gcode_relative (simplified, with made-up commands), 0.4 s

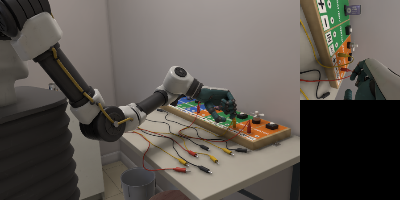R 509 -457 943, -25 -73 -64, 94 -34 2, 11, tips 17 28 107, 18 66 108, 6 43 74, -10 40 63, -21 39 59. Base. Camera -291 -756 1261, 76 59 -28, 60 -80 -5

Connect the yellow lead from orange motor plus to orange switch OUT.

G91 G1 X-50.7 Y-18.9 Z-38.9 A7.5 B-1.9 C-4.3 S11.6
M100 (ring) 0.0 -0.1 2.6
